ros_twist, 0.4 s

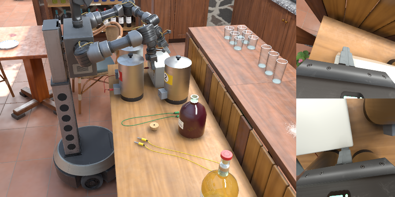R 524 -54 157, 10 5 -99, 2 -100 -5, 0. L 700 157 166, 51 1 -86, 2 -100 0, 0. Base. Camera 62 -1901 1180, 19 81 -56, 97 -22 0

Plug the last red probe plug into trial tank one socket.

right_twist: {linear: {x: 0.066, y: -0.016, z: -0.001}, angular: {x: 0.01, y: -0.01, z: 0.33}}
right_gripper: {position: 0.000}
left_twist: {linear: {x: -0.007, y: 0.034, z: -0.001}, angular: {x: 0.00, y: 0.00, z: 0.33}}
left_gripper: {position: 0.000}
cmd_vel: {linear: {x: -0.001, y: 0.000}, angular: {z: -0.001}}
